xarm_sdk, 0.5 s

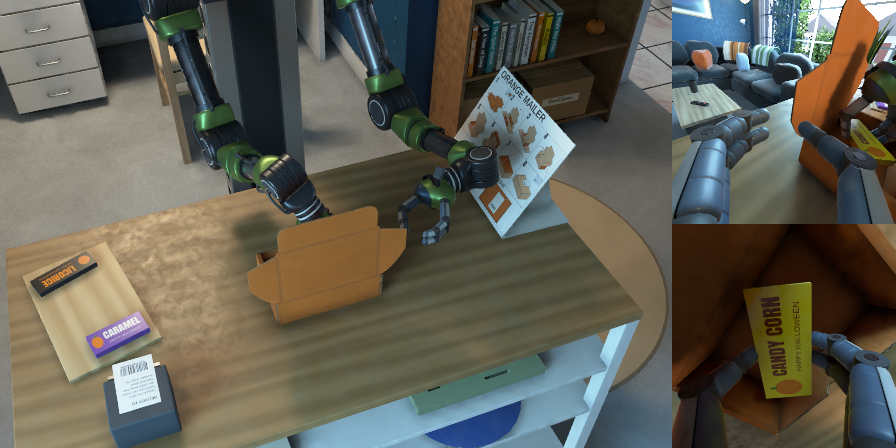R 668 -61 71, 0 0 -100, -72 -69 0, 53, tips 0 -35 145, 12 35 146, -12 35 146. L 725 143 153, 70 -69 -16, -70 -71 0, 31, tips 0 24 145, 12 -24 146, -12 -24 147. Base. Camera 1705 -360 1241, -68 22 -70, 33 94 -2
right.set_servo_cartesian([667.9, -61.1, 71.1, 179.8, 0.0, -46.3])
right.set_gripper_position(354)
right.move_thumb(0.0, -35.0, 144.7)
right.move_index(11.5, 34.5, 146.4)
right.move_middle(-11.5, 34.6, 146.4)
left.set_servo_cartesian([724.9, 142.8, 153.3, 178.5, -81.0, -43.1])
left.set_gripper_position(209)
left.move_thumb(0.0, 24.4, 145.4)
left.move_index(11.5, -24.0, 146.3)
left.move_middle(-11.5, -23.5, 146.5)
base.move(0.0, 0.0, 0.0)

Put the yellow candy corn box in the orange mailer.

right.set_servo_cartesian([668.0, -61.0, 24.8, 179.9, -0.1, -46.3])
right.set_gripper_position(253)
right.move_thumb(0.0, -19.1, 141.6)
right.move_index(11.5, 20.2, 144.0)
right.move_middle(-11.5, 21.2, 144.2)
left.set_servo_cartesian([724.9, 143.0, 153.3, 178.8, -81.0, -43.5])
left.set_gripper_position(208)
left.move_thumb(0.0, 24.0, 145.3)
left.move_index(11.5, -23.7, 146.2)
left.move_middle(-11.5, -23.1, 146.4)
base.move(0.0, -0.1, 0.0)
